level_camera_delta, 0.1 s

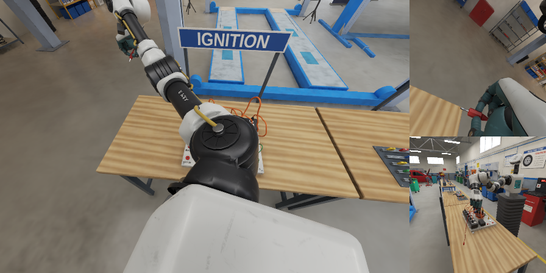R -357 333 708, -5 99 12, -95 -9 31, 2, tips 18 33 107, 18 55 109, 6 45 63, -10 43 56, -22 42 51. Base. Head -73 55. Camera 736, 0 82 57, 100 0 0

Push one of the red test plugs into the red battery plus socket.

R500500500500500500498t500503498i501491495m500500500r500500500l501499501 B515506501
